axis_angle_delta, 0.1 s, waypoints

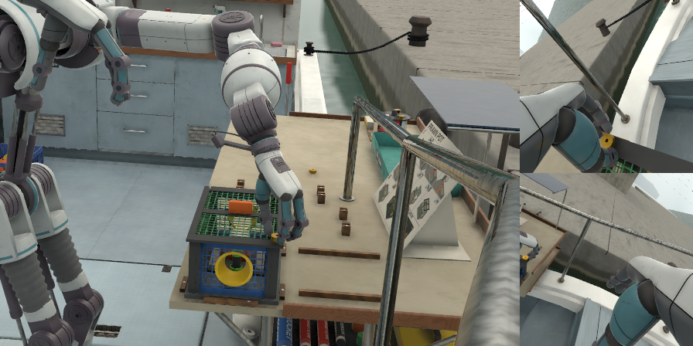R 502 -690 1416, 0 0 -100, 100 0 0, 119, tips 21 -12 152, 30 128 154, 6 129 154. L 750 -309 1053, 0 0 -100, -83 55 0, 28, tips 21 -34 153, 30 -82 155, 5 -82 154. Base. Camera 1020 -1632 1659, -22 92 -33, 97 25 6

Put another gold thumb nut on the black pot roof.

right position: 0.0 0.0 0.0; gripper: 9.6; thumb: 0.0 1.4 0.1; index: 0.0 -1.4 0.1; middle: 0.0 -1.4 0.0
left position: 0.0 4.6 2.5; gripper: 3.0; thumb: 0.0 0.2 0.0; index: 0.0 -0.1 0.0; middle: 0.0 -0.2 0.1
base: 0.0 0.0 0.0
